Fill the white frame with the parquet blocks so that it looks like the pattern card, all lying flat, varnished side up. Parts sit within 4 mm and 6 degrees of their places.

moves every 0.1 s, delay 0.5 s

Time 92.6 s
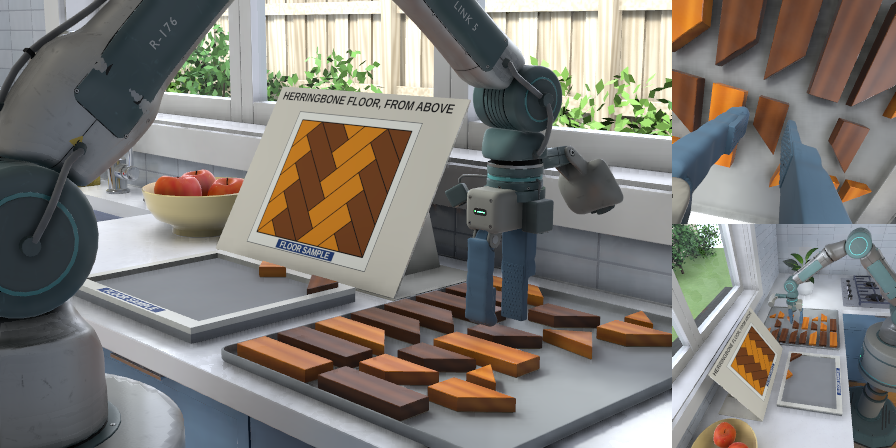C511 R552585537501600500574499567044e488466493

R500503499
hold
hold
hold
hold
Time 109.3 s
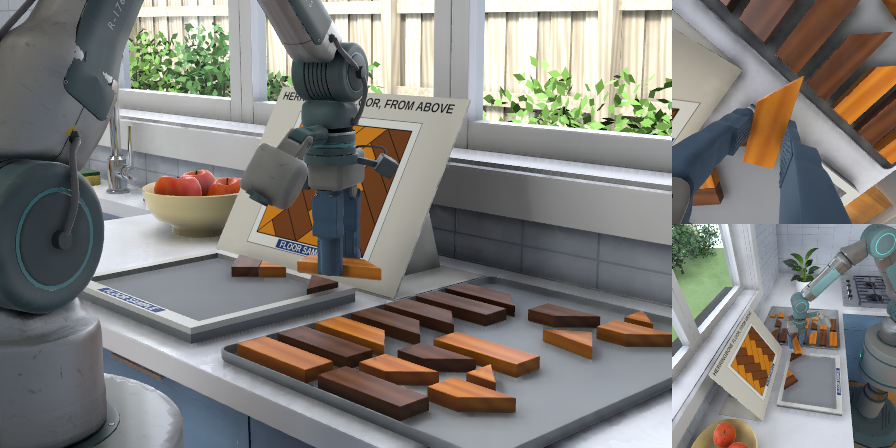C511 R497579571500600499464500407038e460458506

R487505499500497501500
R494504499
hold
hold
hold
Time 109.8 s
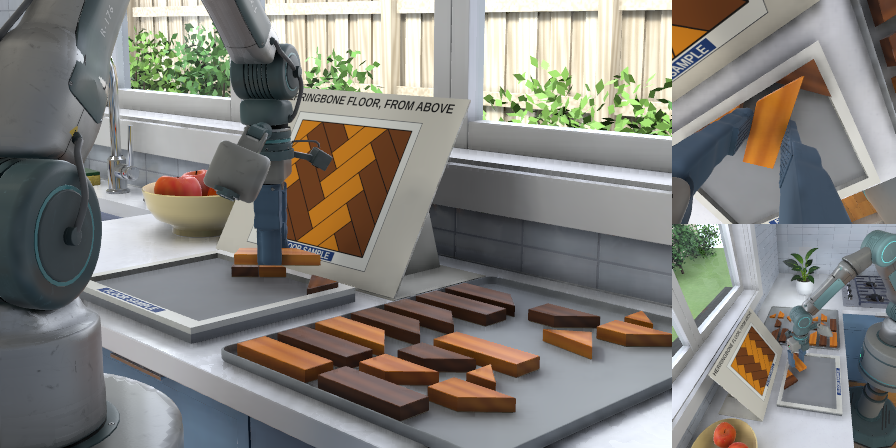C511 R477580586501600500492500400038e451460513

hold
R499499499
hold
hold
R500498498
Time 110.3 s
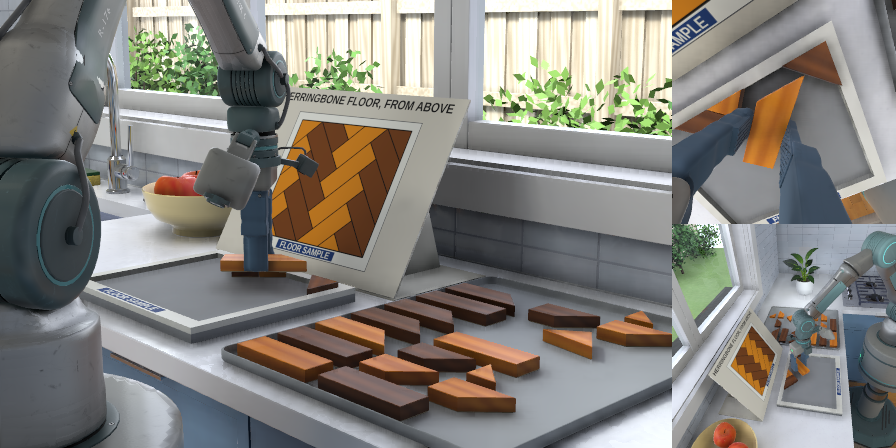C511 R473582587500600500495500400038e450461514

hold
hold
hold
hold
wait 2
R498502499500500499500
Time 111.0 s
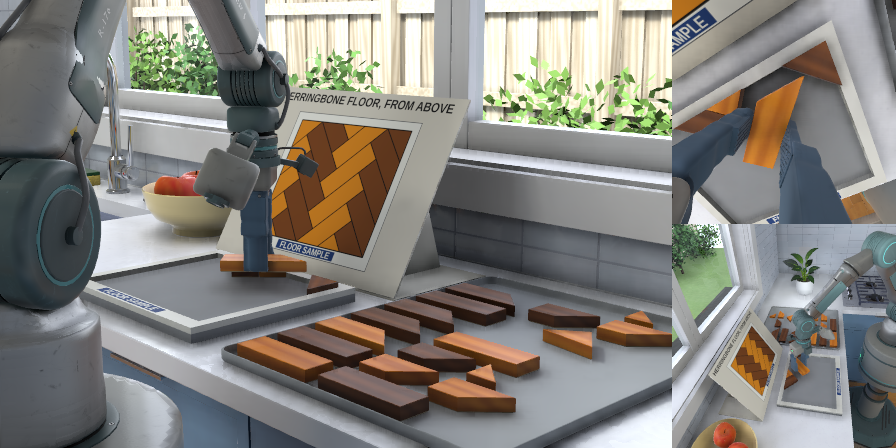C511 R473582587500600500495500400038e450461514

R497505499500500498500
R498510498
R499513498
R500511498
R500506499
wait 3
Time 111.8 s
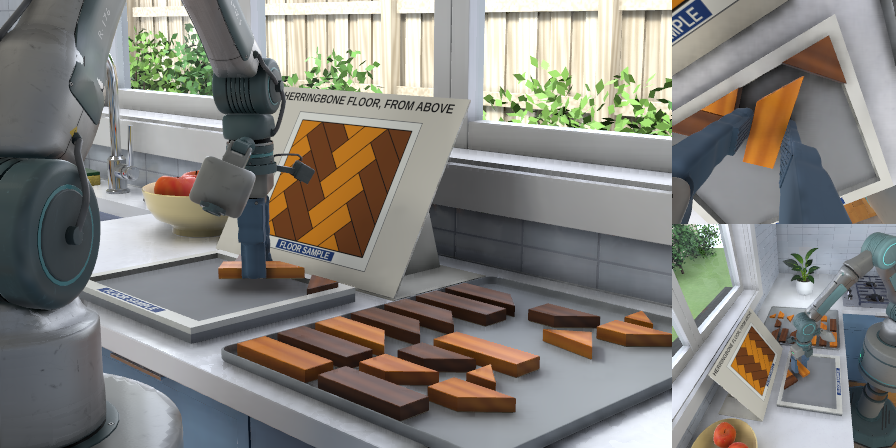C511 R473586586502600499495500400038e450462516

hold
hold
hold
hold
R499499499500500500510
R499499499500500500505
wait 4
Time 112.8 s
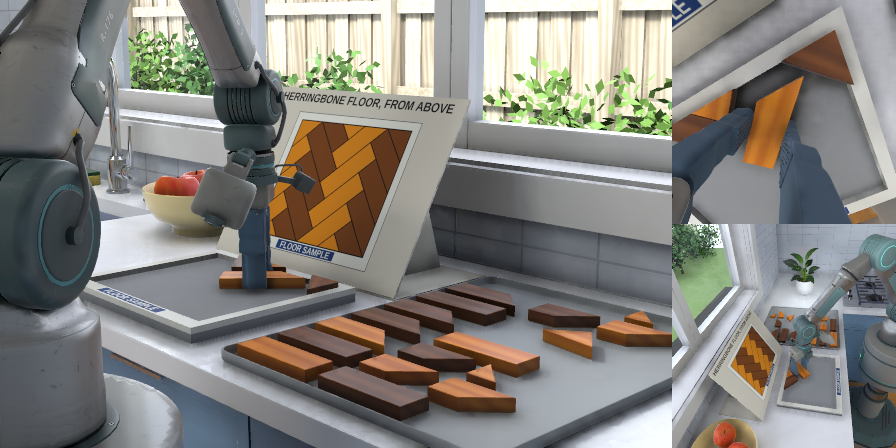C511 R473588587501600499495500400038e450463517

R500496498502500500500
R500492498505500499500
R501491501506500499500
R502495507
R503499513
R504500515
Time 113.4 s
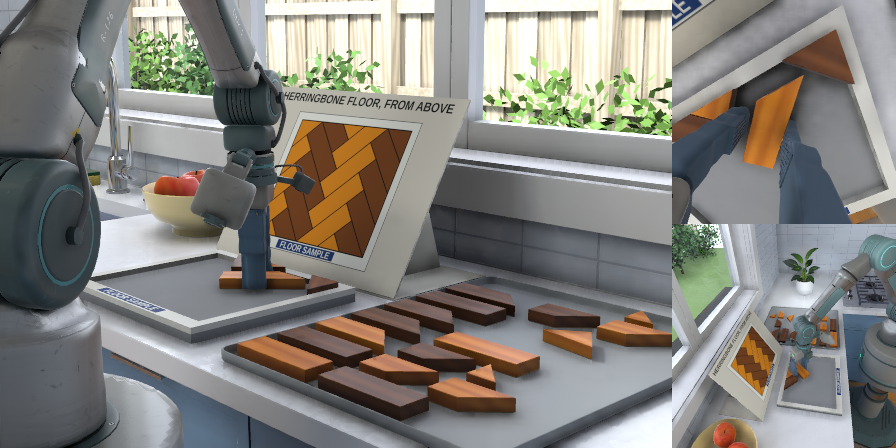C511 R473588587501600499495500400043e450462517

R503499511
R502498506
hold
hold
hold
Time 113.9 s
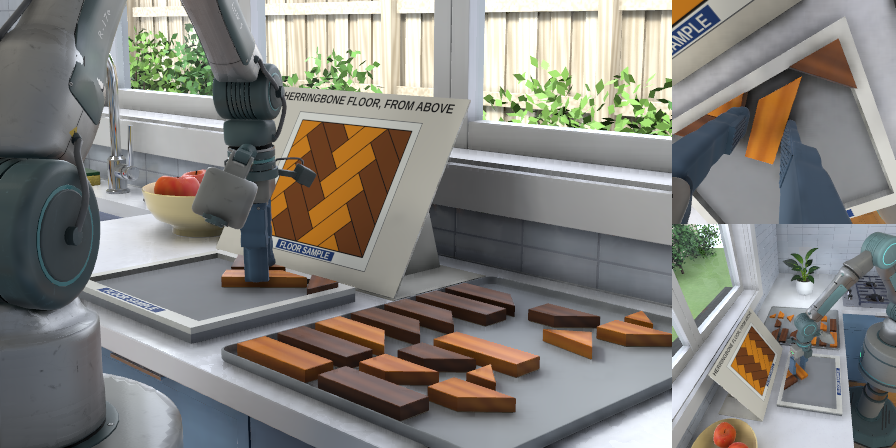C511 R474586590502600505495505400043e450462516

hold
R499492498
R501486497
R510482495500502500500
R521483493500506501500
R535488483500511501500
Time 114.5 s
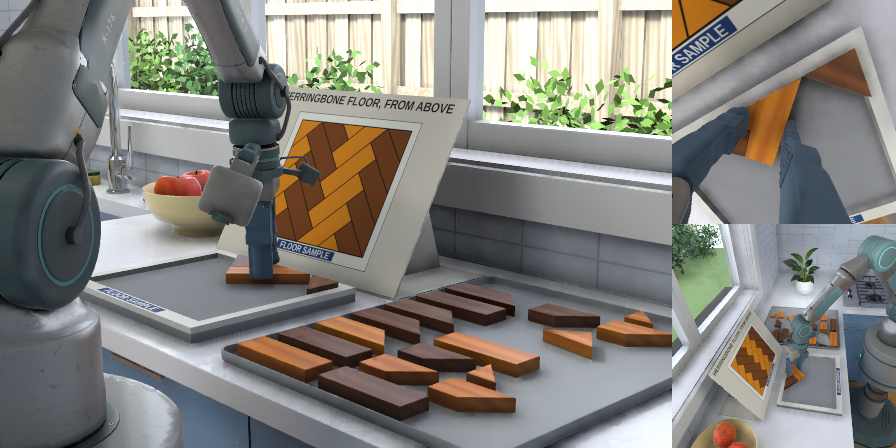C511 R475586593502600505495505400043e451464518

R545493471500516501500
R547497457499519501500
R544498450499521501500
R543498448498522501500
R546498451498523501500
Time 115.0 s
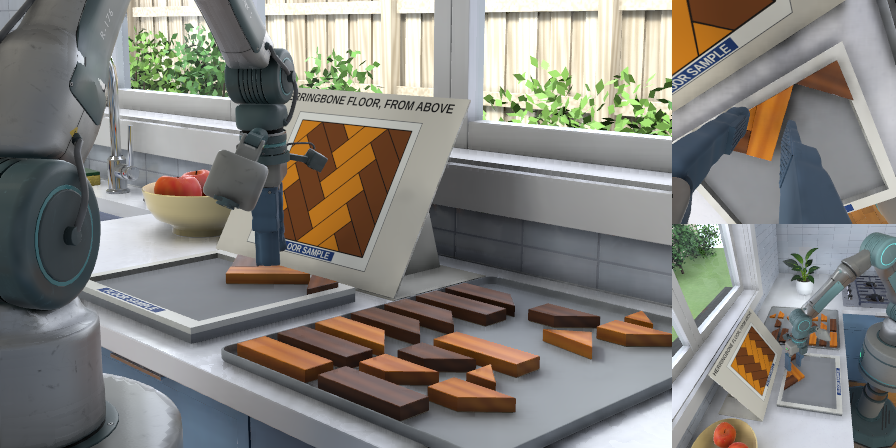C511 R479580592502600505491505400043e452461515

R553499464498522501500
R560500479498521500500
R564500499498519500500
R563500513498515500500
R554502521499511499500
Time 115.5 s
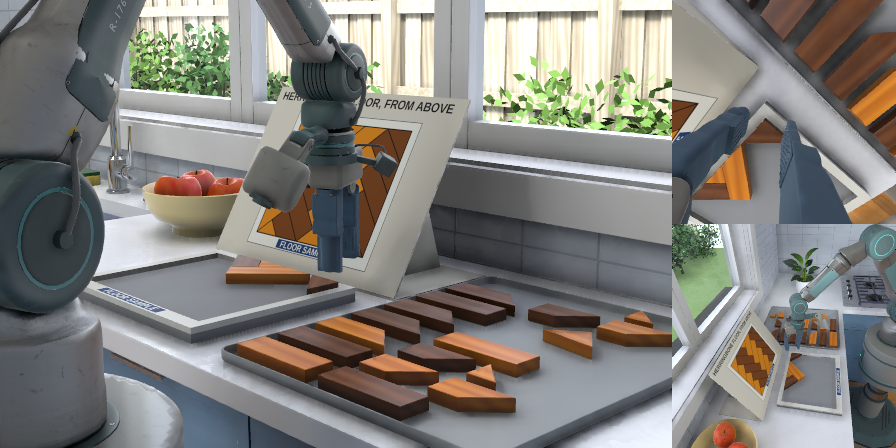C511 R502579571501600504459504409043e462457504

R542504521499507499500
R527506516
R516507510500501499500
R507506504
R502504501
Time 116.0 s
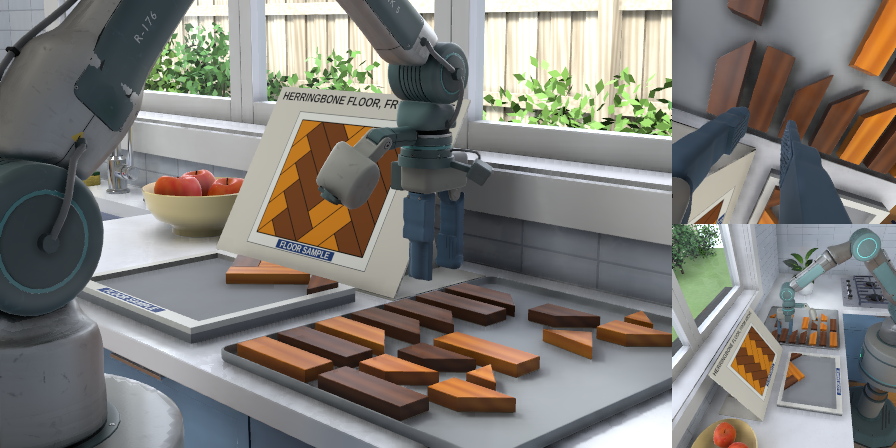C511 R532579564499600501430500428043e477465504

R500501500501500499500
hold
R499498499
hold
hold
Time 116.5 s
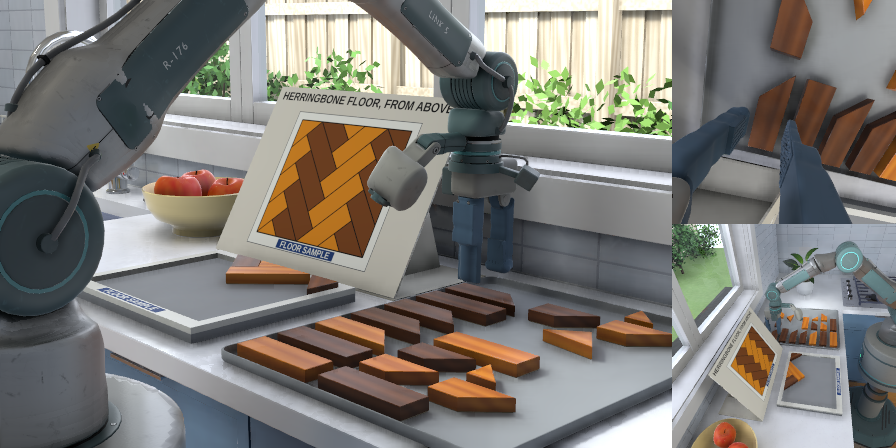C511 R545582571499600499425499433043e486476511

hold
hold
hold
R500505498
R500511498
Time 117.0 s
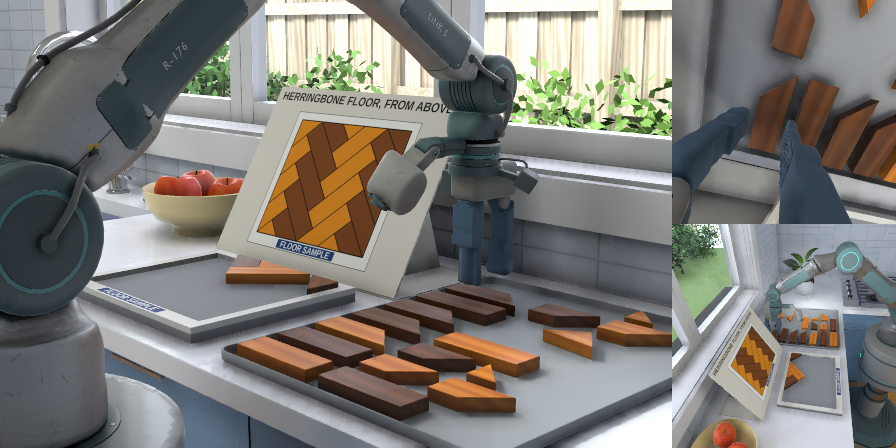C511 R545583572500600500425500433043e486476511

R500515499
R501513500
R500510499
R500506498
hold
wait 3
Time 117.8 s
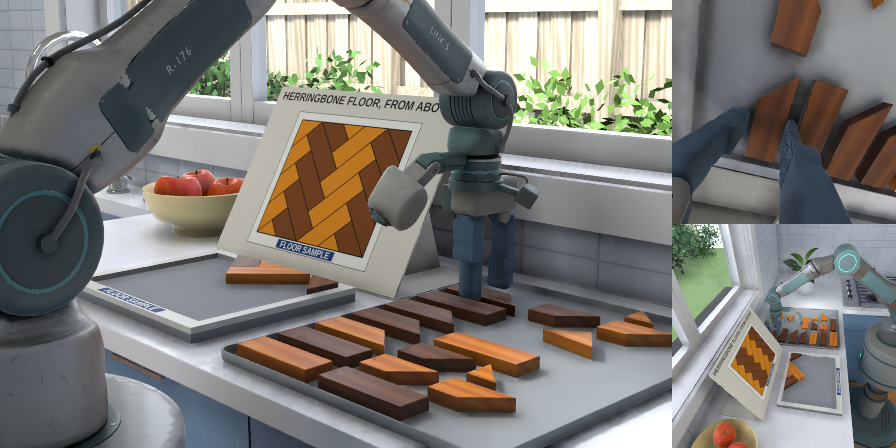C511 R546588572500600500425500433043e488478512

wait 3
R499499499500500500491
hold
hold
R500498499
hold
hold
R499493499
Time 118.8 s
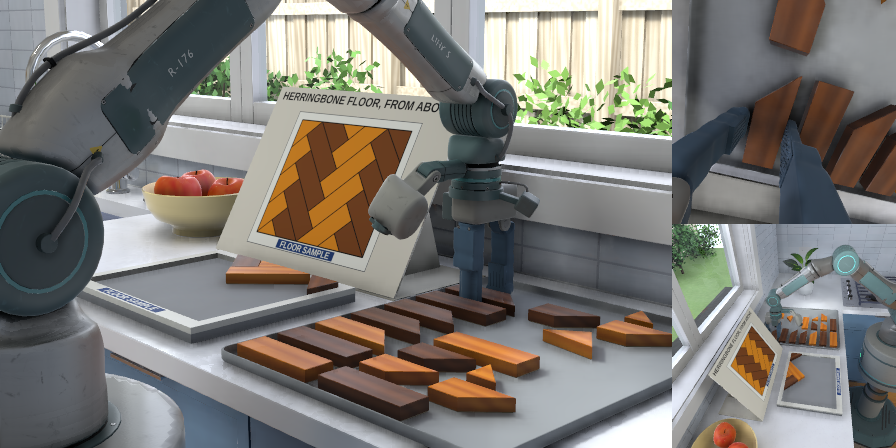C511 R546590572500600500425500433043e488479513

R500483499
R497476496
R492474492500501500500
R481479485500505500500
R468484478500511500500
R457491473500516500500
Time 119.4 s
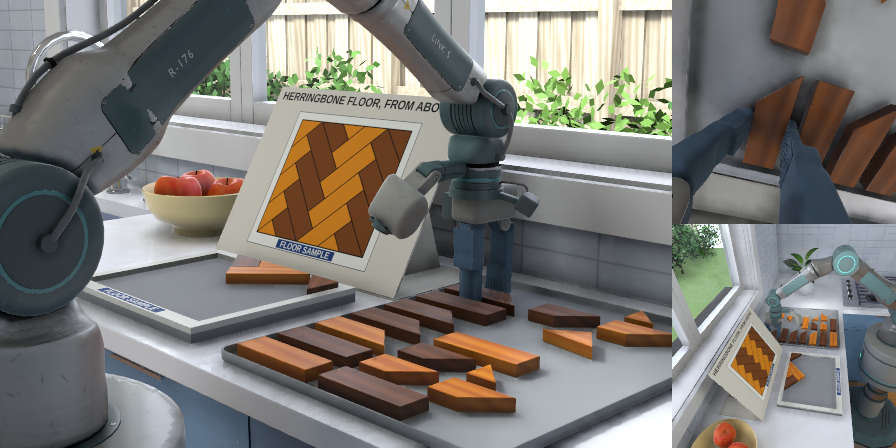C511 R546590572500600500425500433038e488479513

R451495472500519500500
R448498477499521501500
R446498485499521501500
R447498498499520501500
R449498512500519501500
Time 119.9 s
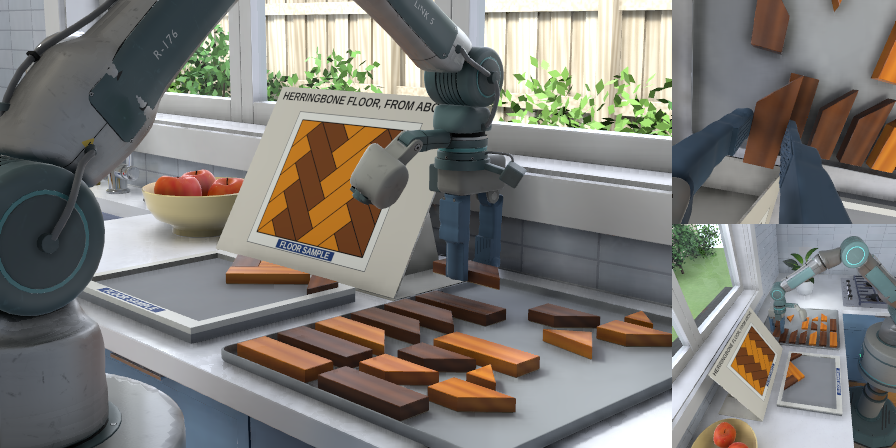C511 R539580567500600500421500439038e481469507

R453499525500518501500
R457499533500517501500
R458499536501515501500
R456498535501513501500
R455499528501510501500
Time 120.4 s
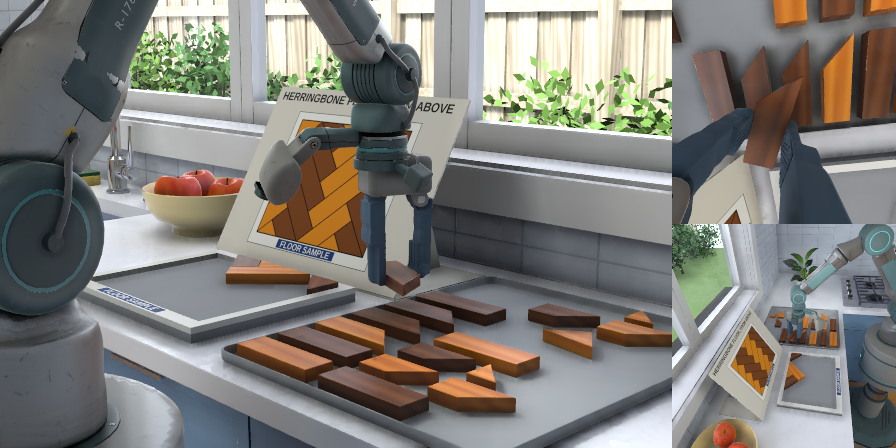C511 R513579558501600500404501471038e466456499

R458501518501507500500
R467503508
R477504501501499501500
R487504499
R494504499
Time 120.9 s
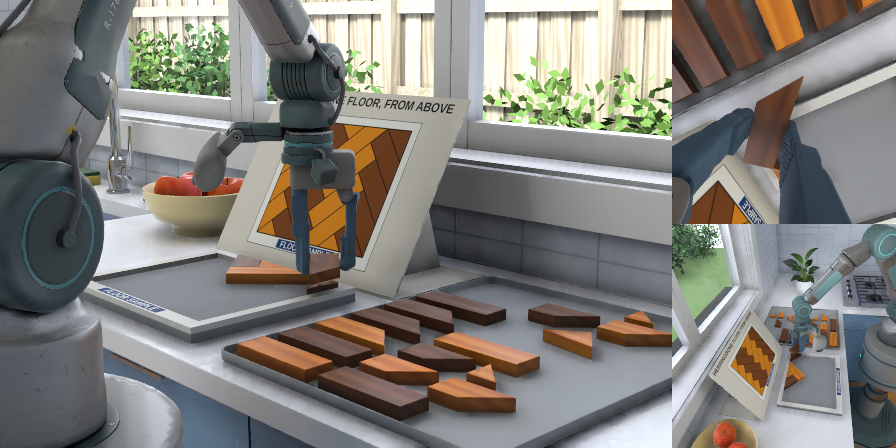C511 R490579574500600499400500500038e457457507

R498502499
hold
hold
hold
hold
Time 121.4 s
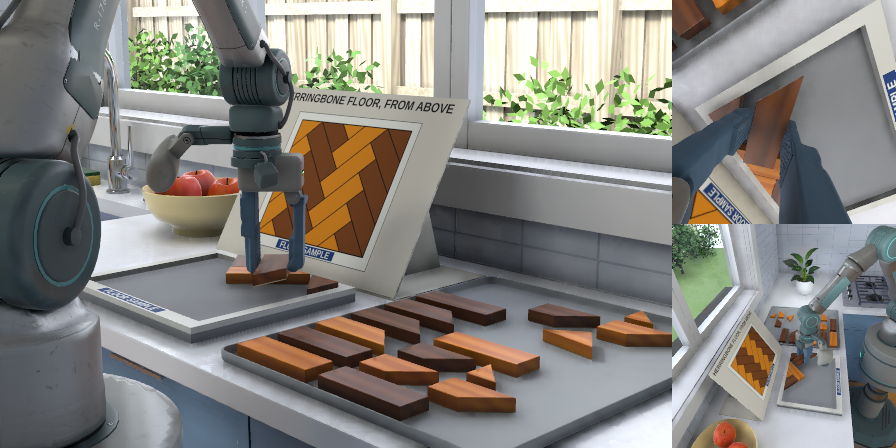C511 R475581579500600500400500505038e450457509

hold
R500501498
R501505498
R501510498
R500513499
R499511499
R499506499
hold
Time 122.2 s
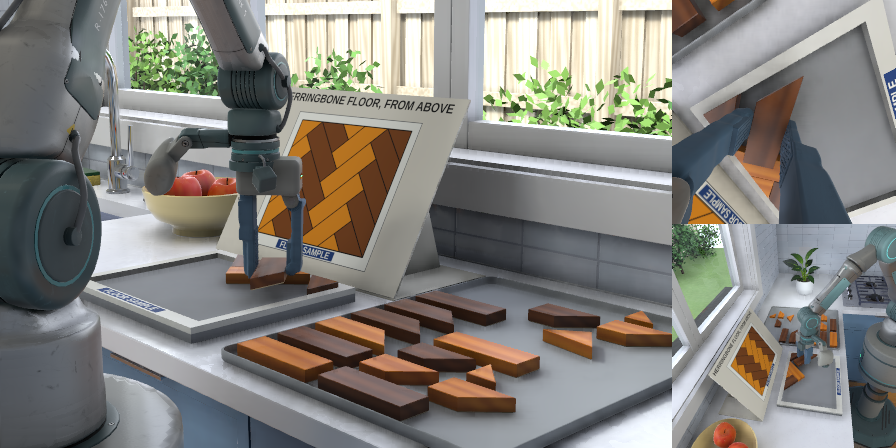C511 R474582579500600500400499505038e450458510

hold
hold
hold
hold
hold
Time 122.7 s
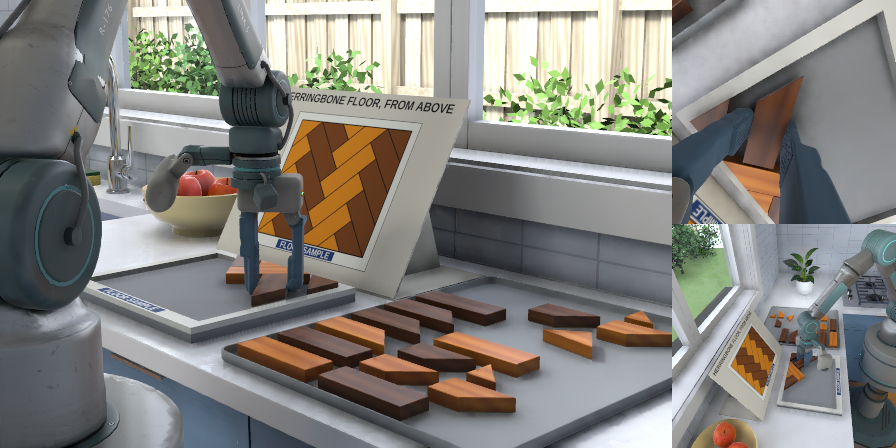C511 R474588579500600500400500505038e452460513

hold
R500499499500500500510
R500499499500500500505
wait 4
R500496498500500498500
R500492498500500495500
R502491499500500494500
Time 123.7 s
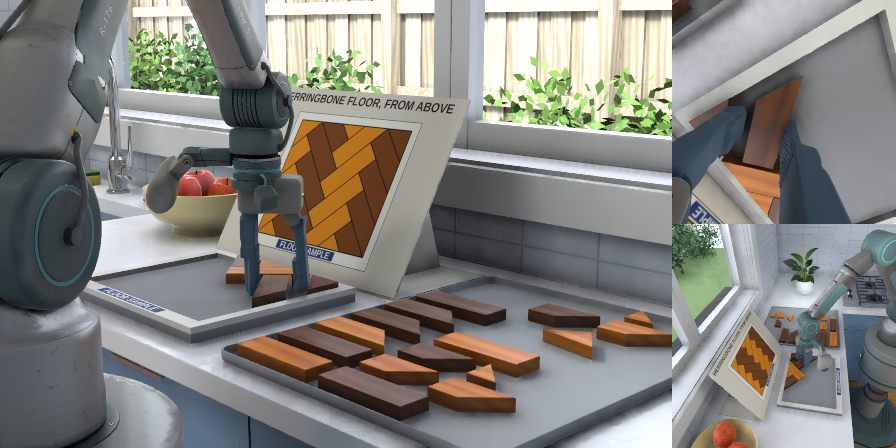C511 R475588579499600500400499505043e452460513

R508494501
R513498502
R516499502
R512499500
R507498499
R503498499
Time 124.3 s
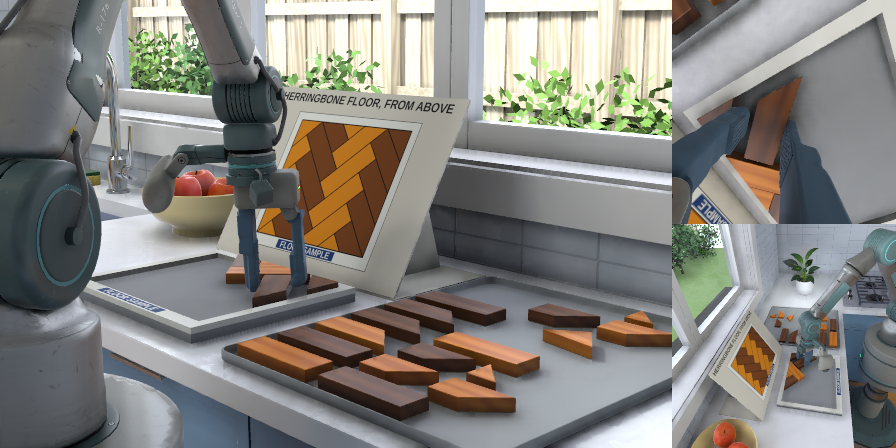C511 R475586579505600500400505505043e450459512

hold
R500499499
hold
hold
R499493499
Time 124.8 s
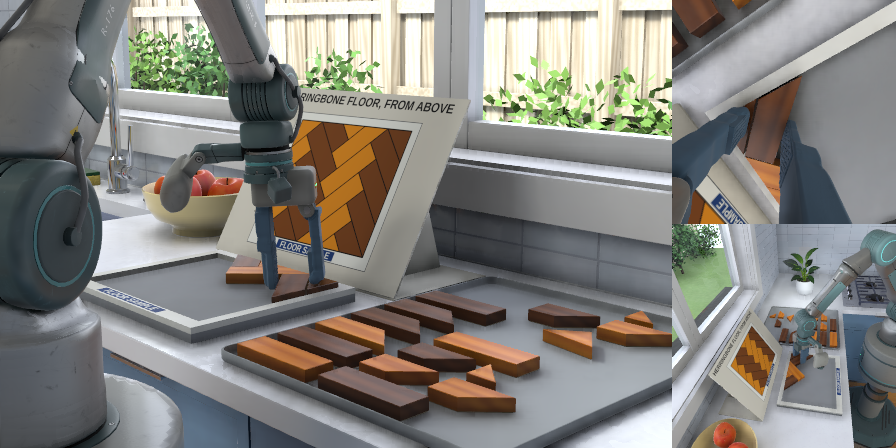C511 R481586580505600500400505505043e453460513

R499486498
R506482494
R516483488
R530488479500499501500
R541493472500497501500
R548497468500494501500
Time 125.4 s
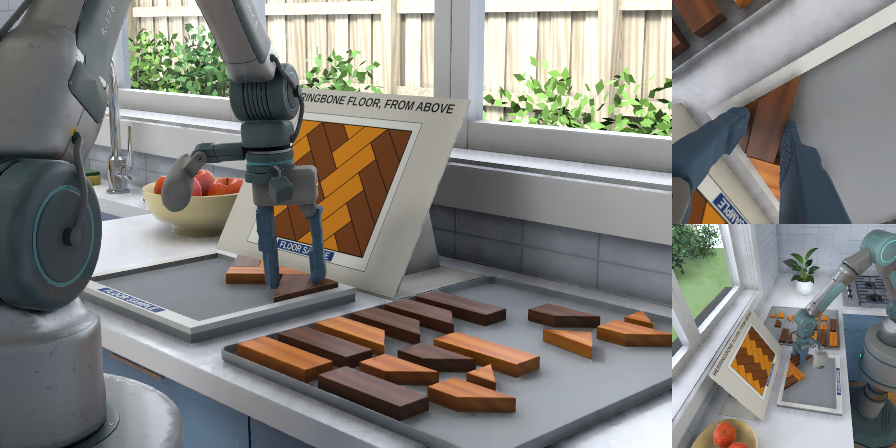C511 R481585580505600500400505505043e453460512

R550498467499490501500
R550499467499488501500
R550499467499486500500
R549499467500485500500
R549499467500484500500
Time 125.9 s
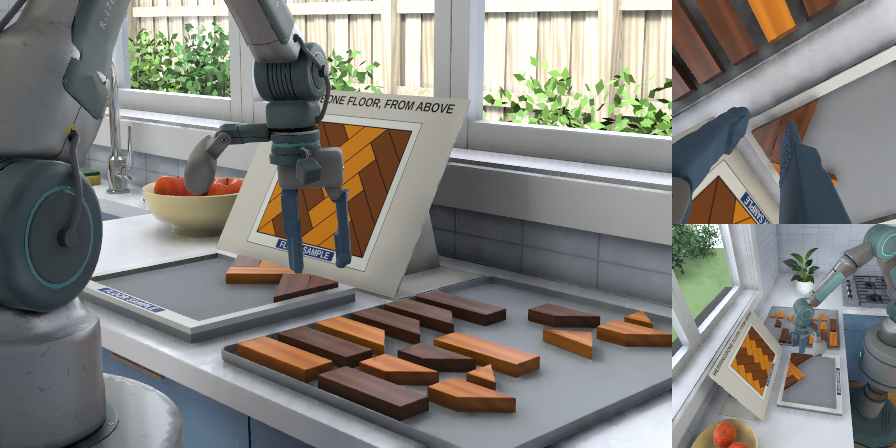C511 R492579573505600500400505503043e456456506

R550499467499484500500
R550499467499485500500
R550499468499485500500
R550499467500486500500
R551499467500488500500
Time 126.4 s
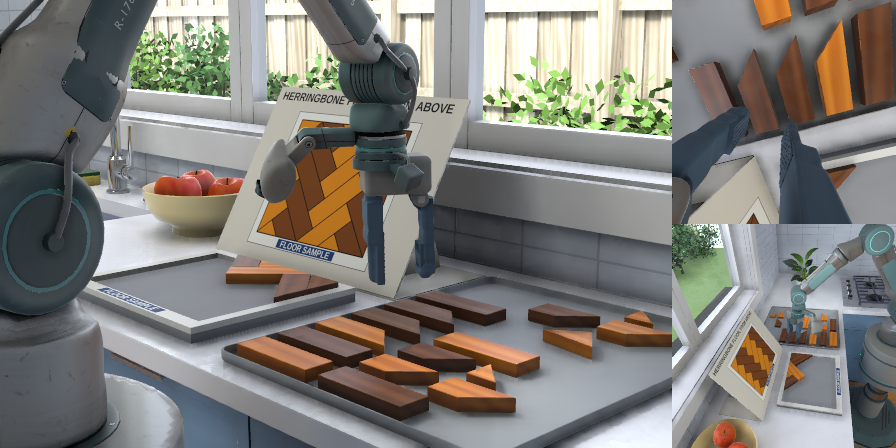C511 R518579557502600501402502481043e468457499

R550500467499490500500
R544502471499494500500
R536505476500497500500
R524507484
R513508490499501499500
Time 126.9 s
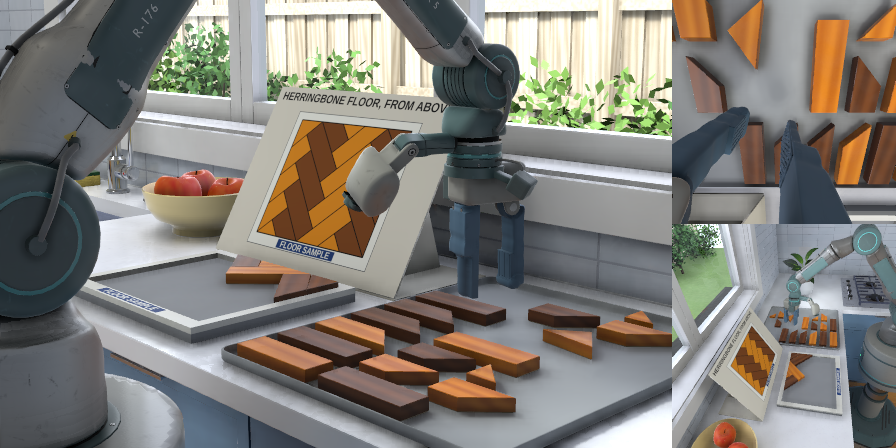C511 R544579540501600501411501455043e481461493

R505506496
R501504499
hold
R499499500
hold
